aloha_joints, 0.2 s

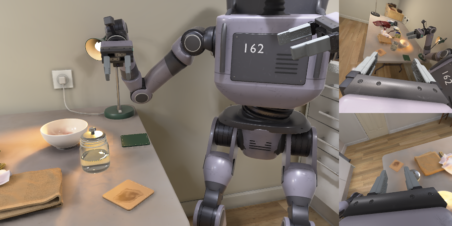R joints -3 45 54 131 -92 94 -11, 359 -402 259, 76 38 -53, 44 -90 -1, 47. L joints 54 28 -21 127 -92 76 10, 373 44 356, 21 -92 -33, -95 -27 17, 94. Torso joints 283. Camera 1114 8 441, -89 -30 -34, -32 95 -1
[0.948, 0.490, -0.358, 2.213, -1.603, 1.332, 0.179, 1.00, -0.061, 0.781, 0.938, 2.289, -1.610, 1.634, -0.188, 0.50, 0.283]

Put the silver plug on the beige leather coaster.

[0.948, 0.490, -0.358, 2.213, -1.602, 1.332, 0.179, 1.00, -0.080, 0.806, 0.838, 2.252, -1.718, 1.597, -0.158, 0.50, 0.283]
